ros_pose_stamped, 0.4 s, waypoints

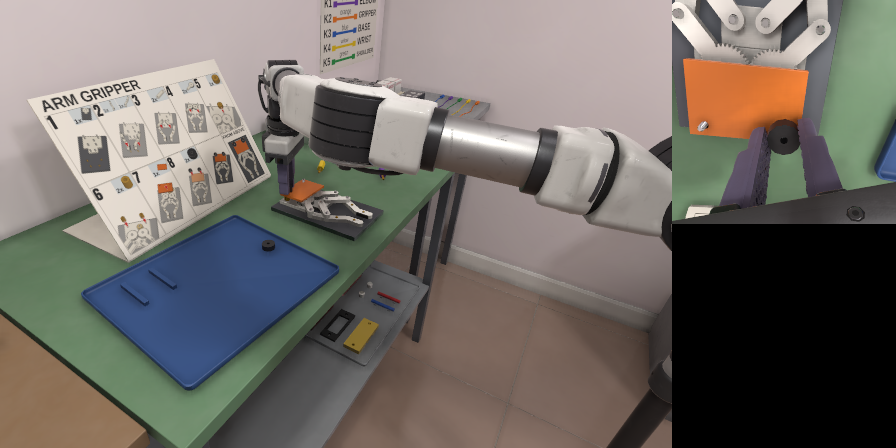R 868 -134 56, 0 0 -100, -33 94 0, 23. Base. Camera 362 499 467, 43 -73 -53, -85 -53 4
pose: {position: {x: 0.8681, y: -0.1344, z: 0.0556}, orientation: {x: 0.166, y: -0.986, z: 0.001, w: 0.002}}
gripper: {position: 0.0232}
base: {forward: 0.0000, left: 0.0000, turn_left: 0.000}

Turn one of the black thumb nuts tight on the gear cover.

pose: {position: {x: 0.8678, y: -0.1347, z: 0.0550}, orientation: {x: -0.231, y: -0.973, z: 0.002, w: -0.002}}
gripper: {position: 0.0332}
base: {forward: -0.0001, left: 0.0000, turn_left: 0.000}
